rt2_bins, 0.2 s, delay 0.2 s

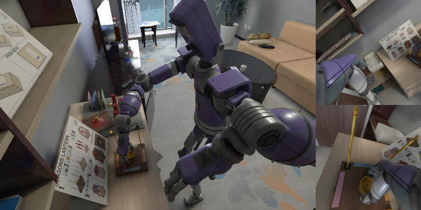R 475 88 53, -20 -12 -97, 48 85 -21, 56, tips 15 11 124, 23 82 126, 6 82 125, -10 40 66. L 300 500 462, 0 0 -100, -100 0 0, 96, tips 15 12 123, 21 -106 124, 4 -106 125, -13 -107 122. Base. Camera 414 689 893, -15 -76 -63, -97 23 -4

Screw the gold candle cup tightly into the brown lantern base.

0 128 128 128 128 128 159 105 128 128 128 128 128 128 128 128 128 128 128 128 128 128 128 128 128 128 0 128 128 128 128 128 128 128 128 128 128 128 128 128 128 128
